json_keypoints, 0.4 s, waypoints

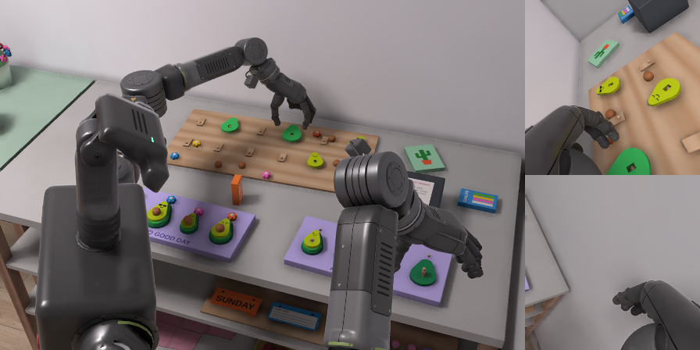R 519 -176 328, 0 0 -100, 100 0 0, 96, tips 15 -12 123, 21 106 124, 4 106 125, -13 107 122, -28 104 102. L 515 613 58, 0 -1 -100, -93 36 0, 58, tips 15 -11 124, 24 -84 126, 6 -83 125, -10 -40 66, -21 -39 60. Base. Camera 173 -760 1034, 14 76 -63, 98 -21 -3
{"right": {"points": [519.4, -175.9, 447.9, 461.2, -176.1, 328.0, 577.2, -176.1, 327.8], "thumb": [14.9, -12.0, 123.1], "index": [21.1, 105.6, 124.2], "middle": [3.9, 106.3, 125.3], "ring": [-12.5, 106.7, 121.6], "little": [-28.2, 104.4, 102.2]}, "left": {"points": [515.8, 614.1, 177.5, 479.4, 627.6, 57.6, 551.5, 599.3, 57.5], "thumb": [14.7, -10.9, 124.3], "index": [24.1, -83.6, 125.5], "middle": [6.3, -83.2, 125.5], "ring": [-9.6, -40.0, 66.1], "little": [-21.1, -38.8, 59.5]}, "base": [0.0, 0.0, 0.000]}

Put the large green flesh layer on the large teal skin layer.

{"right": {"points": [519.2, -176.3, 447.9, 460.9, -176.2, 328.1, 576.9, -176.2, 327.8]}, "left": {"points": [515.7, 610.5, 145.2, 479.5, 624.3, 25.3, 551.5, 596.1, 25.2], "thumb": [14.8, -10.6, 124.2], "index": [24.1, -83.4, 125.5], "middle": [6.3, -83.7, 125.5], "ring": [-9.7, -40.7, 65.3], "little": [-20.9, -39.2, 59.5]}}
